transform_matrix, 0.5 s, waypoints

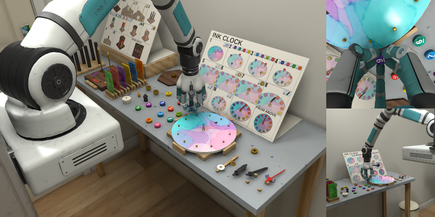R 610 179 48, 1 1 -100, 8 100 1, 18, tips 0 -17 145, 16 -5 145, 10 14 145, -10 14 145, -17 -5 145. Base. Camera -62 -584 721, 48 68 -55, 79 -61 -7
matrix: -0.997 0.082 0.005 0.610 0.082 0.997 0.005 0.179 -0.005 0.006 -1.000 0.048; gripper: 0.018; thumb: 0.000 -0.017 0.145; index: 0.016 -0.005 0.145; middle: 0.010 0.014 0.145; ring: -0.010 0.014 0.145; little: -0.017 -0.005 0.145
base: 0.000 0.000 0.000

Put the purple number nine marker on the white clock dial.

matrix: -0.897 -0.442 0.004 0.557 -0.442 0.897 0.002 0.155 -0.005 0.000 -1.000 0.051; gripper: 0.003; thumb: 0.000 0.006 0.130; index: -0.014 0.004 0.122; middle: -0.009 -0.012 0.121; ring: 0.009 -0.013 0.120; little: 0.013 0.004 0.122
